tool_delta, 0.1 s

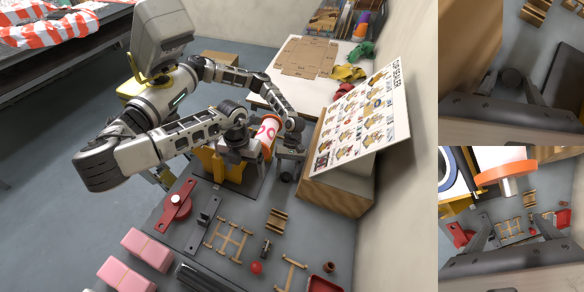R 55 526 370, 19 98 -9, 87 -21 -45, 94. L 240 727 481, -12 81 -57, -98 0 21, 56. Base. Camera 749, -3 74 67, 100 5 0

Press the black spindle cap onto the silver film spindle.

R502503509500504502500 L501500487500500500500 B500500500
